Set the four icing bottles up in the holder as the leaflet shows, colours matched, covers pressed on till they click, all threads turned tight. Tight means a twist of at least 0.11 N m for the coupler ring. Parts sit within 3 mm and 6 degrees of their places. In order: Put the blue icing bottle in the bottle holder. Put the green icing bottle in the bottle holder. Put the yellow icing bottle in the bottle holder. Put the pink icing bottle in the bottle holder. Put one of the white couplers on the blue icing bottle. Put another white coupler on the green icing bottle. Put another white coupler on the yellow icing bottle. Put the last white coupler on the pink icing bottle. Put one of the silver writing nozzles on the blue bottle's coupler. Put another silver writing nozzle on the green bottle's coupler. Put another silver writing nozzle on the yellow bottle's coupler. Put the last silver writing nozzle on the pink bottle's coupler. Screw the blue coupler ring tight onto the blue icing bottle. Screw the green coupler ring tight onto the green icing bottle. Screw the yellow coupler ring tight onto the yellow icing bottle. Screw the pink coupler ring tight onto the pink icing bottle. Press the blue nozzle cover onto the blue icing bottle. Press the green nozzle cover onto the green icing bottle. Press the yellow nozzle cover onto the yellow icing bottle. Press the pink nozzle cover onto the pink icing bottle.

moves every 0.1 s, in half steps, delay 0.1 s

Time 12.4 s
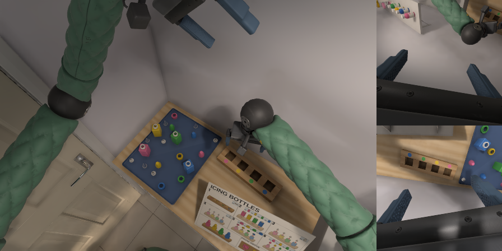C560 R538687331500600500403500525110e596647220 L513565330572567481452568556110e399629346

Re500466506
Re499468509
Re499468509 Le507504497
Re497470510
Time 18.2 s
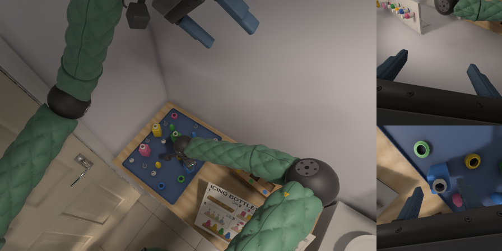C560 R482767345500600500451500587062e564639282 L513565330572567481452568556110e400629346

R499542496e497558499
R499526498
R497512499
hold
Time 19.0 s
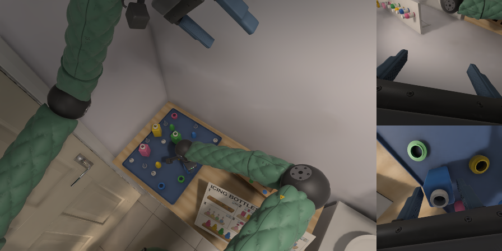C560 R482776345500600500451500587062e564648282 L513565330572567481452568556110e400629346

hold
hold
hold
R497494499
R497476499
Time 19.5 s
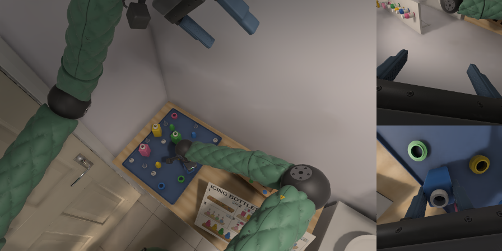C560 R482776345500600500451500587043e564648282 L513565330572567481452568556110e400629346

R499454498
R505424496
R518412491
R552430484500496500500e537460458
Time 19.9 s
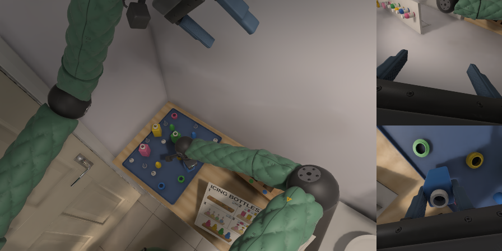C560 R483766345500600500451500587043e566644279 L513565330572567481452568556110e400629346

R584464474500490500500
R602488471500490500500
R608496469499490498500
R608500469499490498500e542500432
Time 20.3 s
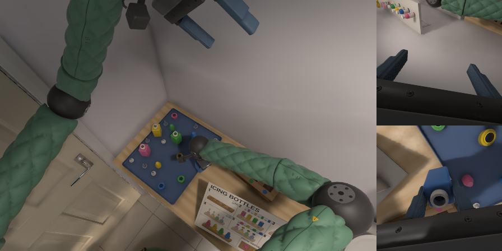C560 R501759340500600500446500584043e576637267 L514565329572567481452568556110e400629346

R606500469499490498500e543518423 Le500506500
R602498469500492500500e542532419
R604498468500492500500
R604496470500492500500
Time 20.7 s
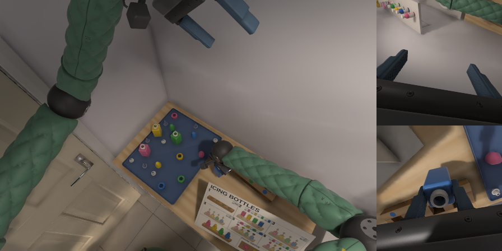C560 R524760334500600500441500580043e587639248 L513565330572567481452568556110e399629346

R605500467499490498500
R604500470499490498500e520500447
R604498470499490498500e516500449
R605496472500492500500e516506447
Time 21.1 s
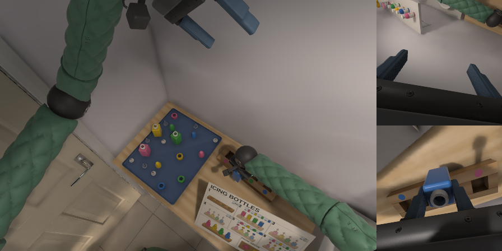C560 R546761328500600500435500576043e593639232 L513565329572567481452568556110e399629346

R605496467500490500500e513502452
R602500469502488499500
R596500471501488497500e508518460
R589506474499492498500e506528466
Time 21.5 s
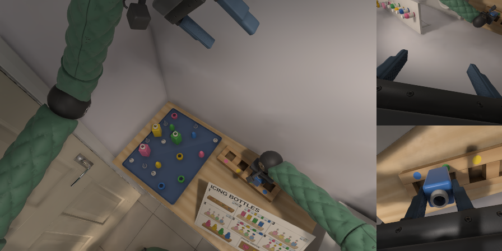C560 R568761322500600500429500571043e597639218 L514565330572567481452568556110e399629346

R569510478
R542512488
R521512494
R505506496
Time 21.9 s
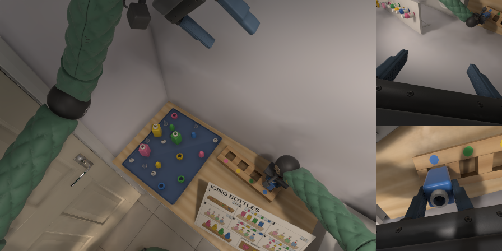C560 R581764318500600500427500569043e598643210 L514565329572567481452568556110e399629346

hold
hold
hold
hold
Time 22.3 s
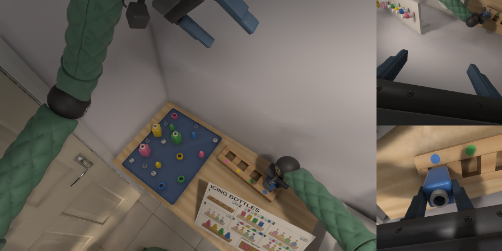C560 R582765318501600500427500569043e598643210 L513565330572567481452568556110e399629346

R499498498
R499506498
R499516498
R499520498
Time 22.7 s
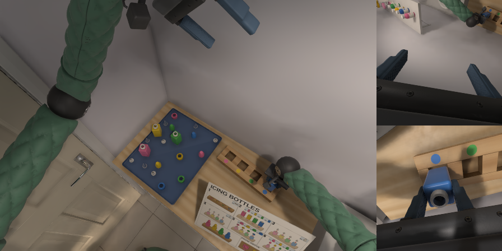C560 R582767318501600500427500569043e598643211 L514565329572567481452568556110e399629346

R497520499
R497522497
R497522497
R499518498
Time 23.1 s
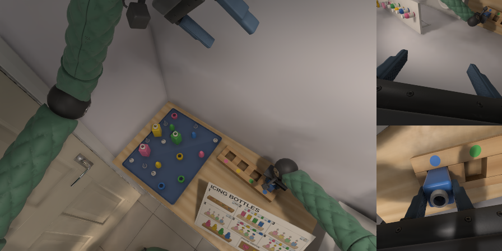C560 R582772318501600500427501569043e598645213 L513565330572567481452568556110e399629346

R497514499500500500515
hold
R497500497
hold
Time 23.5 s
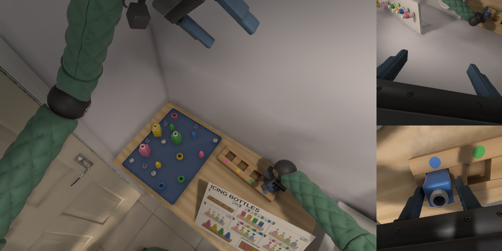C560 R582775318500600500428500569058e598647214 L514565330572567481452568556110e399629346

hold
hold
R497478499
R496456500
R492426501e502476495
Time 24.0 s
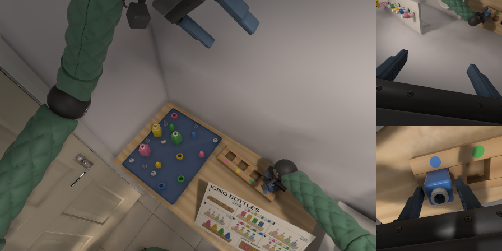C560 R582773318500600500427500569058e598647214 L514565330572567481452568556110e399629346

R481410507500500500504
R452426525500498500500
R424460541
R405484554500498500500
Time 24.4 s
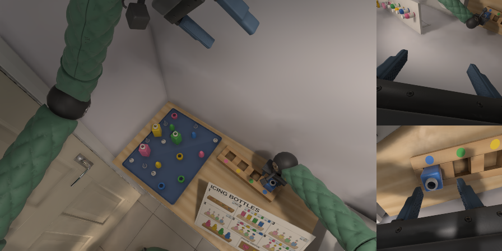C560 R576759322500600500427500568062e598642211 L513565329572567482452568556110e399629346

R404496557500498500500e479504594
R402500557500496500500e475504596
R403498555e471504597
R402498551
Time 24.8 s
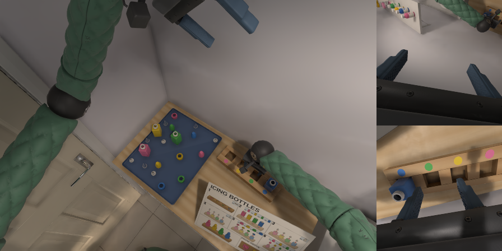C560 R557758334501600500426500567062e595641227 L513565330572567481452568556110e399629346

R402498551500498500500
R402494556
R402498556500498500500e455512599
R402500556e451512599
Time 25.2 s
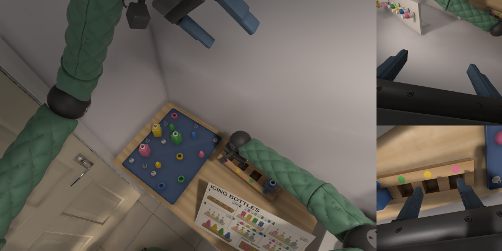C560 R537759345501600500425501566062e589642244 L513565329572567481452568556110e399629346

R401498556500496500500e447514596
R404498552e448518587
R405498552502498499500e444520586
R403498553502498499500e439522586
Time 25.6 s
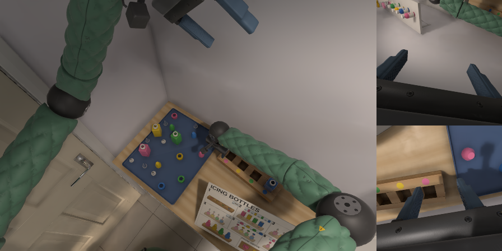C560 R517759357501600499424501565062e579643262 L513565330572567481452568556110e399629346

R403496555e435518586
R403498555501498502500e430520585
R403498555501496502500
R403498555
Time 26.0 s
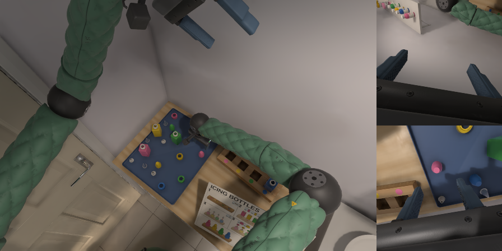C560 R497759369500600500423500564062e567645278 L513565330572567481452568556110e399629346

R403500553502498499500
R401500554502496499500
R407500553
R419506545500498500500e422526558
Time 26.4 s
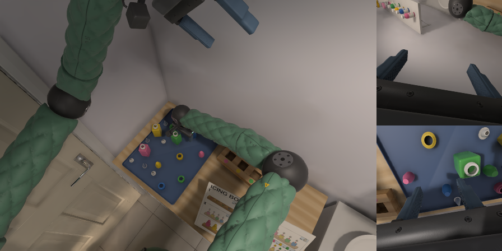C560 R477760381500600500421500562062e553649292 L513565330572567481452568556110e399629346

R436510534
R456512524
R477514511
R489506504
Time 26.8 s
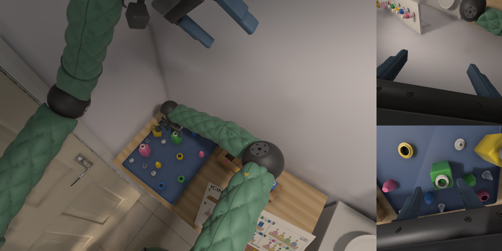C560 R466763388500600500421500561062e541652301 L513565330572567481452568556110e400628345

R496500500
hold
hold
R497512499500502500500
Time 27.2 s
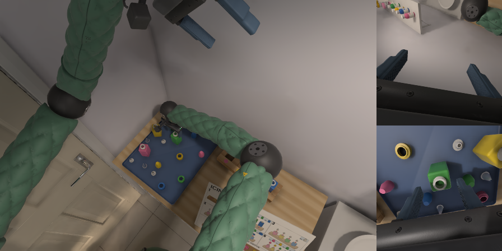C560 R465764388500600500421500561062e540653302 L514565329572567481452568556110e400628345

R497530499500504500500
R497546499
R497548499
R499540498
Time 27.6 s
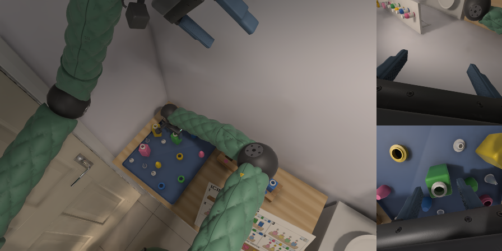C560 R465771389500600500422500563062e539656302 L513565330572567481452568556110e400629346

R499528496
R497510499
R497500497
hold
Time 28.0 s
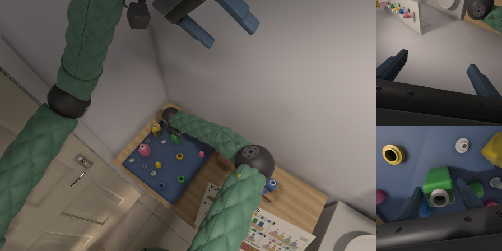C560 R465777389500600500422500563062e537661302 L514565330572567481452568556110e400628345

R497498499500500500470
R497498499
hold
hold
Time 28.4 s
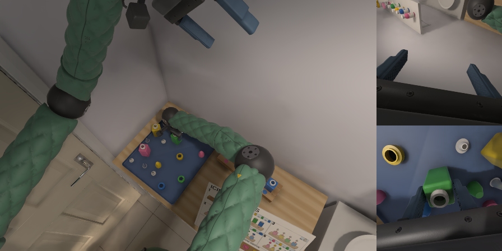C560 R465777388500600500422500563043e537661302 L513565330572567481452568556110e400628345

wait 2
R499492498
R500476496
R506456493
R529436482
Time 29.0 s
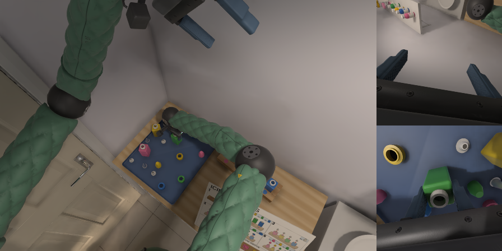C560 R465775388500600500422500563043e538660302 L513565330572567481452568556110e400628345

R557428465e549462472
R582444451500502500500
R594470444499504498500
R600490442499504498500
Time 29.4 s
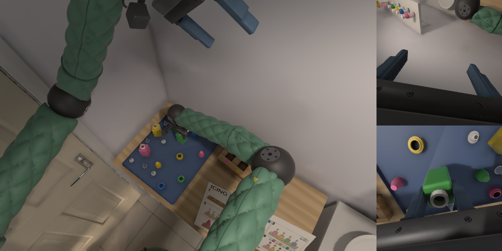C560 R476763382500600501422500563043e550651295 L513565330572567481452568556110e400628345

R602494443
R602496443500502500500e561496437
R598494443
R602494441500502500500
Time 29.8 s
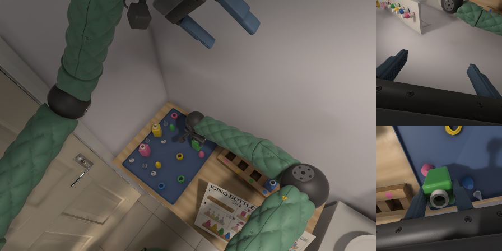C560 R497763371500600501424500564043e565648281 L514565330572567481452568556110e399629346

R602494441500502500500
R600494442499504498500e545502435
R602494441e543496434
R600494442498502501500e540500433
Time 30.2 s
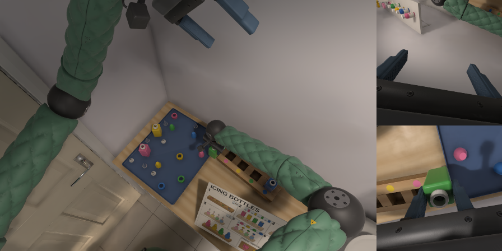C560 R521762358500600501425500566043e581645260 L514565329572567481452568556110e399629346

R602496441498502501500e538502432
R601494441e535502430
R598494442499502498500e530500435
R600496442500504500500e528502433
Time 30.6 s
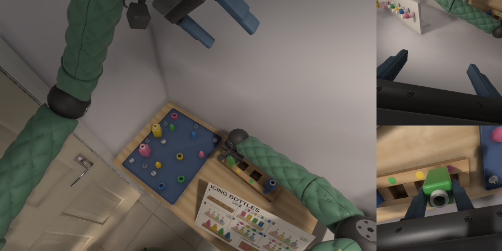C560 R540762347500600500426500567043e588644246 L514565330572567481452568556110e399629346

R597496445e522504442
R589502448
R568506459499502498500
R547510471
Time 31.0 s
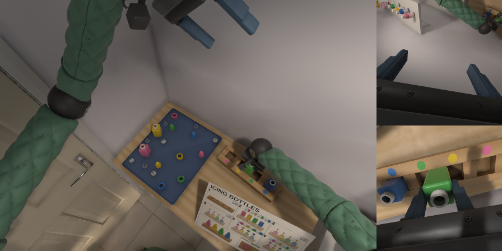C560 R561763336499600500427499568043e594643230 L513566329572567481452568556110e399629346

R524512484
R506508493
hold
hold
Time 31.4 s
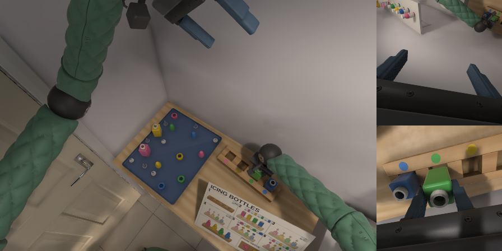C560 R568766332500600500428500569043e595644226 L513565330572567481452568556110e399629346

hold
hold
hold
R497506499
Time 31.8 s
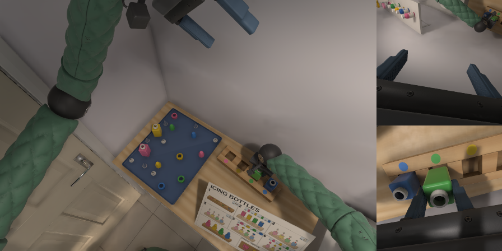C560 R568766332500600500428500569043e595644226 L513565330572567481452568556110e399629346

R498516501
R497522499
R497520499
R497522497
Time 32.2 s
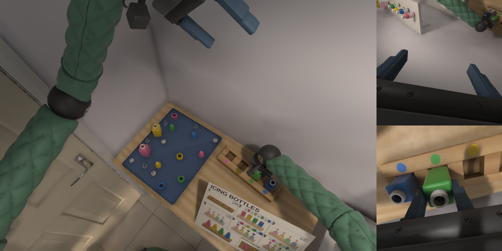C560 R568769332500600500428500569043e595646227 L513565330572567481452568556110e399629346

R499520498
R499518498
R497514497502500499515
R497506497
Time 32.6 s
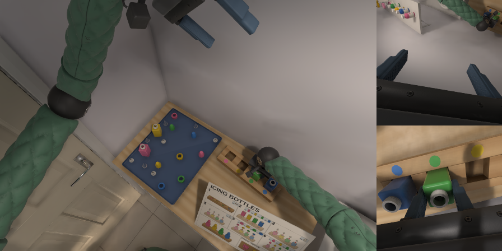C560 R568774332500600500428500569043e594648229 L513565330572567481452568556110e399629346

hold
hold
hold
hold
R497478499
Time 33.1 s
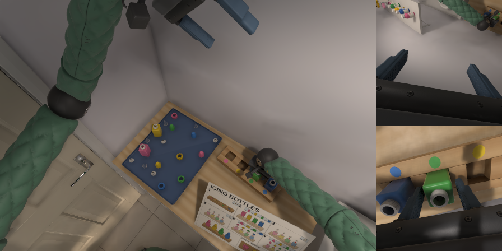C560 R568775332500600500428500569058e594649229 L513565330572567481452568556110e399629346

R497454499
R492426501e502474499
R483412505500498500504
R458428519500492500500
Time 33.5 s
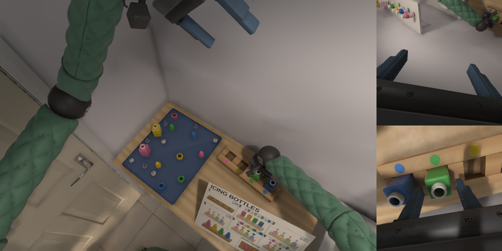C560 R568768332500600501428500569058e595645226 L514565330572567481452568556110e399629346

R436460529498488501500
R412484543498484501500
R402496551500482500500e467504592
R394500554500480500500
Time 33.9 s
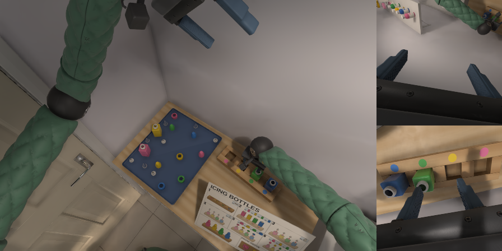C560 R556758338500600500423500563062e593642232 L513565329572567482452568556110e399629346

R394498554500480500500
R396500547500482500500
R395496550500482500500e450516597
R395496550500482500500e447510596
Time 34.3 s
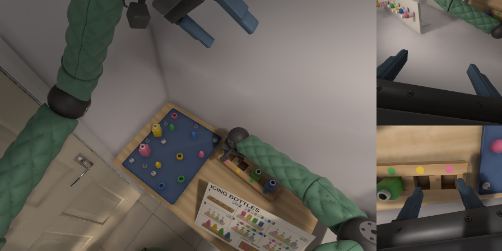C560 R535759350500600500414500552062e586643250 L513565330572567481452568556110e399629346

R397498551500482500500e444514593
R394498552500480500500e441518590
R396496553502480499500e433516593
R396500552502482499500
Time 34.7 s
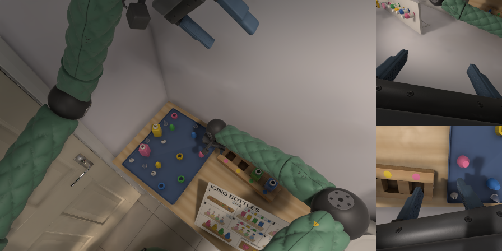C560 R514759361500600500408500540062e576644267 L513565330572567481452568556110e399629346

R396498552500482500500
R396496552500482500500
R396496552500482500500
R396498551502482499500e417522578
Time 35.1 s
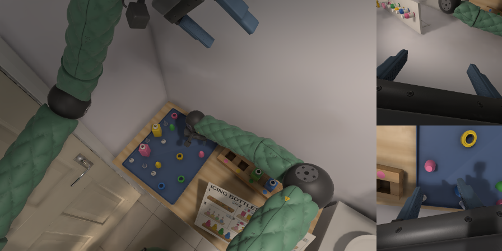C560 R490759373500600500403500526062e559647287 L513565330572567481452568556110e400629345

R396500552502480499500e411522575
R397498551500480500500e411524569
R395498550500482500500
R394498552500482500500
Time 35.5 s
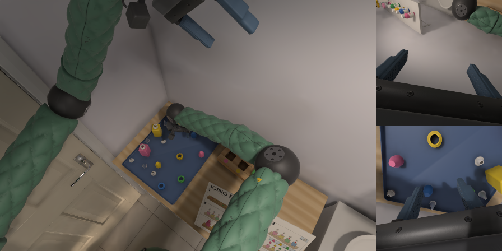C560 R471760383500600500401500514062e547648298 L513565330572567481452568556110e400629345

R397498551502480499500
R406498545502478499500
R420500538502476499500
R430504534501484502500
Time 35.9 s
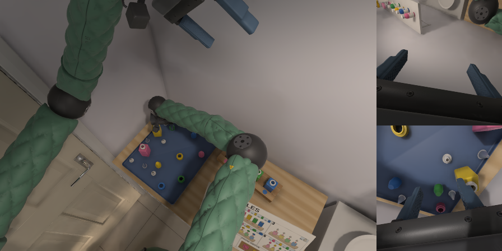C560 R451760394501600500400501499062e529652309 L513565330572567481452568556110e400629345

R437510531
R455514522
R472514511502500499500
R486508503
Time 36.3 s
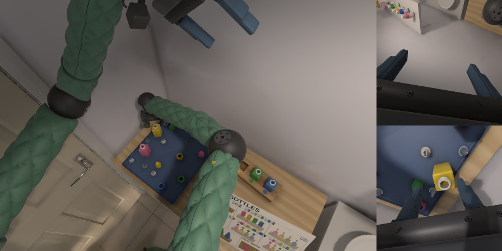C560 R438762400500600500400500492062e517656314 L513565330572567481452568556110e400628345

hold
hold
hold
hold
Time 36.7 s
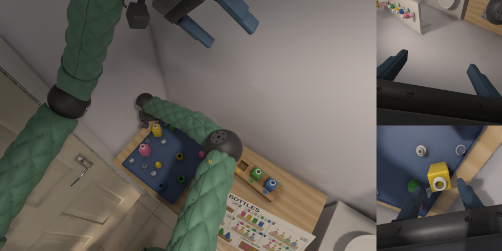C560 R437764401500600500400500492062e515657315 L513565330572567481452568556110e400628345

R496514500500504500500
R496530501500506500500e469532508
R497546499
R497548499
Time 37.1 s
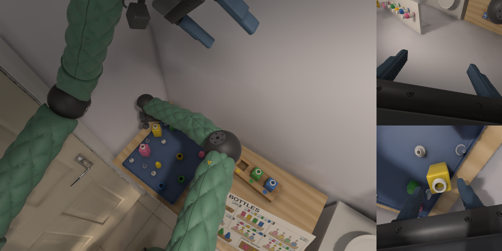C560 R437767401500600500400500494062e514659315 L513565330572567481452568556110e400629345

R499542496
R499526498
R499512498
hold
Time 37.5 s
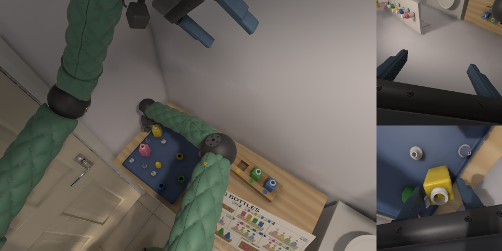C560 R437776402500600500400500495062e512664315 L513565330572567481452568556110e400628345

hold
R497496497500500500470
hold
hold
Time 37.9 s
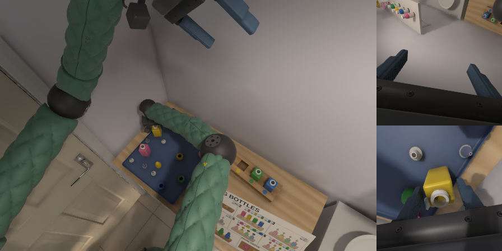C560 R437777401500600500400500495062e511664315 L513565329572567481452568556110e400628345

hold
hold
hold
R499486498
R501468497
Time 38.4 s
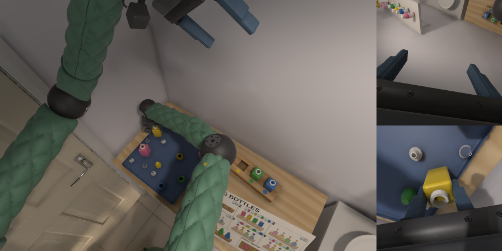C560 R437777401500600500400500495043e511664315 L513565330572567481452568556110e400629345

R514448492
R535434480
R553438471499506498500
R566456466499516498500
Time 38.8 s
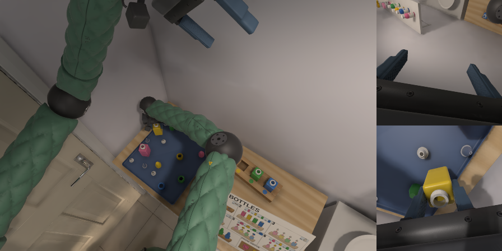C560 R440768400500600500400500495043e518659313 L513565330572567481452568556110e400628345

R575480460500522500500
R590490456500524500500e569496462
R599494451500522500500e572494459
R603494449500522500500e572496455
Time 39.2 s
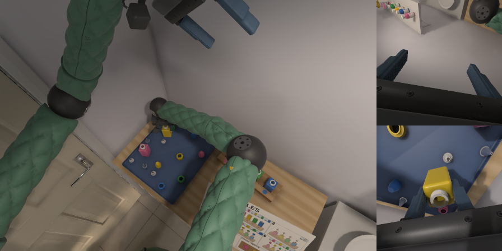C560 R456763392500600501400500508043e533653306 L514565329572567481452568556110e400629345

R600496448498520501500e569502452
R602494447498520501500
R598494449500520500500
R601494450499520498500
